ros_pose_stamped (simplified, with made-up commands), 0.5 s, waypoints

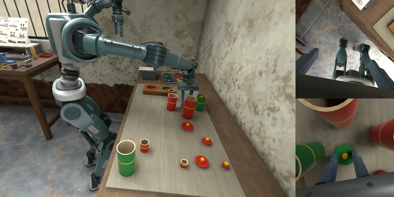R 529 -394 865, -10 -21 -97, -91 42 0, 32. L 313 163 1160, 0 0 -100, 0 -100 0, 110. Base. Camera -18 -962 1321, 40 76 -51, 90 -44 4
right_pose: {position: {x: 0.5285, y: -0.3942, z: 0.8649}, orientation: {x: 0.536, y: -0.836, z: 0.062, w: 0.097}}
right_gripper: {position: 0.0321}
left_pose: {position: {x: 0.3129, y: 0.1633, z: 1.1602}, orientation: {x: 1.000, y: 0.001, z: 0.000, w: 0.001}}
left_gripper: {position: 0.1100}
base: {forward: 0.0000, left: 0.0000, turn_left: 0.000}

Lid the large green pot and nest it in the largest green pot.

right_pose: {position: {x: 0.5285, y: -0.3942, z: 0.8579}, orientation: {x: 0.536, y: -0.836, z: 0.062, w: 0.097}}
base: {forward: 0.0000, left: 0.0001, turn_left: 0.000}
